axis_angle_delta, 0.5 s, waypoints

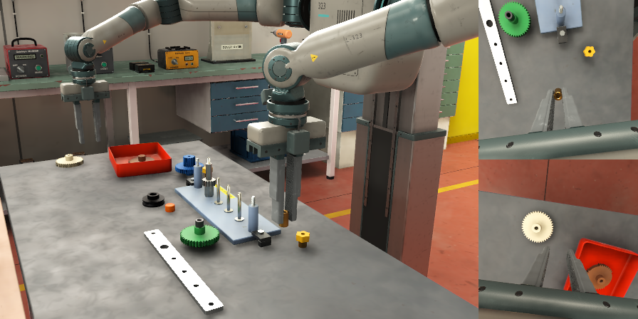R 672 -441 882, -1 1 -100, -100 0 1, 36. L 504 366 920, 1 0 -100, -100 0 -1, 16. Base. Camera 958 1064 1286, -44 -84 -30, -89 46 0

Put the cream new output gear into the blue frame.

right position: 6.0 -3.6 -1.3; rotation: -0.59 -0.80 0.05 0.6
left position: 0.0 0.0 0.0; gripper: 0.0
base: 0.0 0.0 0.0
